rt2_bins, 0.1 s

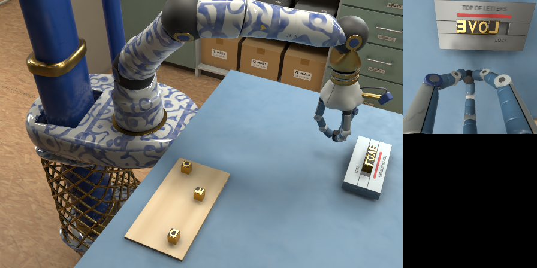R 598 -73 925, 11 -2 -99, -62 -78 -5, 13, tips 0 -16 146, 11 7 145, -13 8 146. Base. Camera 504 -903 1604, -21 72 -66, 96 27 0

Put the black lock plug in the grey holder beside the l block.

0 137 117 132 130 109 112 255 128 128 128 128 128 128 128 128 128 128 128 128
